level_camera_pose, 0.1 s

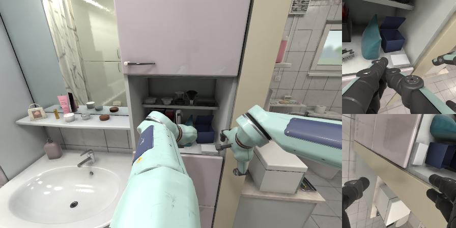R 245 391 494, 12 78 61, -10 -60 79, 112, tips 0 -68 176, 15 67 178, -15 66 178. L 96 344 543, 48 53 70, 88 -32 -36, 0, tips 0 -26 171, 15 -31 192, -15 -30 191. Camera 514, 0 40 92, 100 0 0
R561598374512578561490440579112t500500500i500500500m500500500 L524586386548553570588468464000t500500500i500500500m500500500

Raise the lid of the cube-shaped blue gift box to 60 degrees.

L523586385548553570588468464000t500485487i500510499m500511499
